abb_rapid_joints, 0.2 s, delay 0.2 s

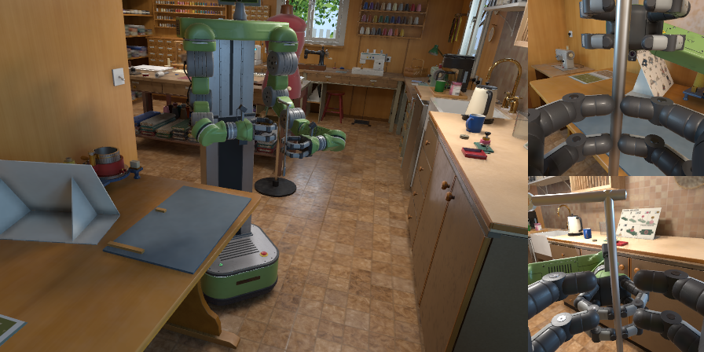R joints 14 -11 67 51 135 -122 60, 520 -50 341, 8 100 0, 100 -8 -1, 27, tips 18 -22 131, 18 22 131, -18 22 131, -18 -22 131. L joints 6 -13 65 42 126 -111 40, 525 -7 261, 9 -100 1, -100 -9 0, 3, tips 18 10 130, 18 -9 130, -18 -10 130, -18 10 130. Torso joints 690. Base. Camera 1650 -637 706, -82 40 -40, 42 91 5
T_ROB_R: MoveAbsJ [13.8,-11.1,67.0,51.3,135.0,-122.2,60.2], vmax, fine, tool0;
T_ROB_R: g_MoveTo 27.5;
T_ROB_R: Set_thumb [18.3,-21.9,130.6];
T_ROB_R: Set_index [18.4,21.6,130.6];
T_ROB_R: Set_middle [-18.4,22.1,130.7];
T_ROB_R: Set_ring [-18.4,-22.4,130.9];
T_ROB_L: MoveAbsJ [6.1,-13.5,65.3,42.0,126.3,-110.7,39.6], vmax, fine, tool0;
T_ROB_L: g_MoveTo 3.4;
T_ROB_L: Set_thumb [18.0,10.4,129.9];
T_ROB_L: Set_index [18.4,-9.1,130.1];
T_ROB_L: Set_middle [-18.4,-9.9,130.2];
T_ROB_L: Set_ring [-18.4,9.6,130.2];
Set_torso [689.8];
Set_base [0.0,0.0,0.0];

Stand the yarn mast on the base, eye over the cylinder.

T_ROB_R: MoveAbsJ [13.9,-11.1,67.0,51.3,135.1,-122.3,60.2], vmax, fine, tool0;
T_ROB_R: g_MoveTo 27.1;
T_ROB_R: Set_thumb [18.3,-22.2,130.6];
T_ROB_R: Set_index [18.4,21.5,130.5];
T_ROB_R: Set_middle [-18.4,22.2,130.6];
T_ROB_R: Set_ring [-18.4,-22.5,130.5];
T_ROB_L: MoveAbsJ [6.1,-13.6,65.4,42.1,126.3,-110.7,39.7], vmax, fine, tool0;
T_ROB_L: g_MoveTo 0.0;
T_ROB_L: Set_thumb [18.0,5.4,127.5];
T_ROB_L: Set_index [18.4,1.6,124.1];
T_ROB_L: Set_middle [-18.4,1.2,124.0];
T_ROB_L: Set_ring [-18.4,-4.4,121.2];
Set_base [0.0,0.1,-4.9];
